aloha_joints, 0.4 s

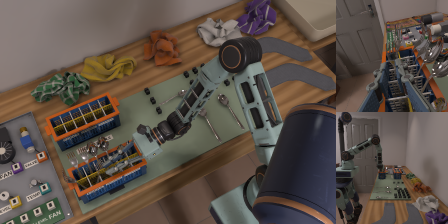R joints 10 55 31 124 97 48 -2, 380 383 992, 0 96 -29, 100 2 5, 16. Torso joints 432. Base. Camera -107 456 2134, 44 -27 -86, -49 -87 2
[0.179, 0.964, 0.537, 2.170, 1.686, 0.835, -0.029, 0.11, 0.432, 0.000, 0.000, 0.000]

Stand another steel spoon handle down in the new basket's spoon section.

[0.308, 1.017, 0.383, 1.919, 1.062, 1.188, 0.008, 0.11, 0.432, 0.000, 0.000, 0.000]
